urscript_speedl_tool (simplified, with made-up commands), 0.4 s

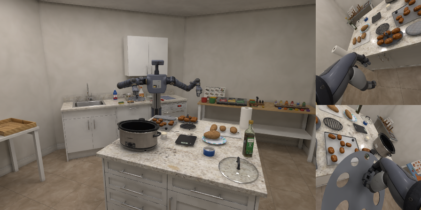R -256 412 2227, 0 100 0, 38 0 -92, 9, tips 15 30 124, 15 62 126, 7 45 63, -10 43 56, -22 42 51. L 551 441 2515, 1 100 0, -4 0 100, 55, tips 15 -12 125, 24 -82 126, 7 -83 126, -10 -40 66, -22 -39 59. Base. Camera 715, 0 22 97, 100 0 0

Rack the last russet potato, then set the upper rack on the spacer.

right: speedl(in_tool([0.000, 0.000, 0.000, 0.00, 0.00, 0.00]), a=5)
right: rq_move(255)
right: set_thumb([0.000, 0.000, 0.000])
right: set_index([0.000, 0.000, 0.000])
right: set_middle([0.000, 0.000, 0.000])
right: set_ring([0.000, 0.000, 0.000])
right: set_little([0.000, 0.000, 0.000])
left: speedl(in_tool([0.000, 0.000, 0.000, 0.00, 0.00, 0.00]), a=5)
left: rq_move(108)
left: set_thumb([0.000, 0.000, 0.000])
left: set_index([0.000, 0.000, 0.000])
left: set_middle([0.000, 0.000, 0.000])
left: set_ring([0.000, 0.000, 0.000])
left: set_little([0.000, 0.000, 0.000])
set_base([0.000, 0.000, 0.623])
